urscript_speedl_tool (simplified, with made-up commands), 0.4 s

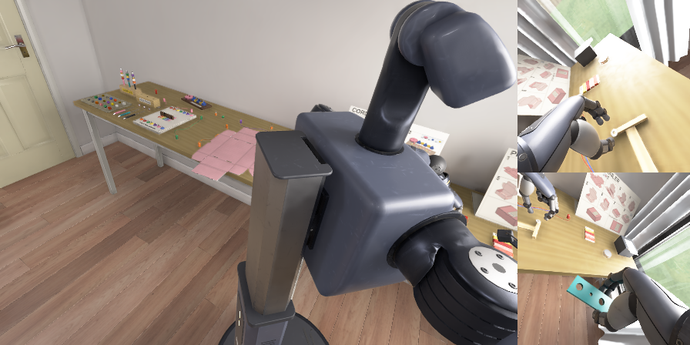R 712 591 355, 0 100 0, 91 0 41, 32, tips 15 24 124, 23 71 125, 6 71 125, -10 41 59, -21 40 54. L 750 671 706, 0 100 0, -88 0 47, 30, tips 14 -24 124, 24 -69 125, 6 -70 125, -10 -40 66, -22 -39 59. Base. Camera 723, 5 59 81, 100 -8 0

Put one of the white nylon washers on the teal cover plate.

right: speedl(in_tool([0.000, 0.000, 0.000, 0.00, 0.00, 0.00]), a=5)
right: rq_move(209)
right: set_thumb([0.000, 0.000, 0.000])
right: set_index([0.000, 0.000, 0.000])
right: set_middle([0.000, 0.000, 0.000])
right: set_ring([0.000, 0.000, 0.000])
right: set_little([0.000, 0.000, 0.000])
left: speedl(in_tool([0.001, -0.002, 0.015, 0.00, 0.00, 0.09]), a=5)
left: rq_move(175)
left: set_thumb([0.000, 0.000, 0.000])
left: set_index([0.000, 0.000, 0.000])
left: set_middle([0.000, 0.000, 0.000])
left: set_ring([0.000, 0.000, 0.000])
left: set_little([0.000, 0.000, 0.000])
set_base([0.000, 0.000, 0.000])
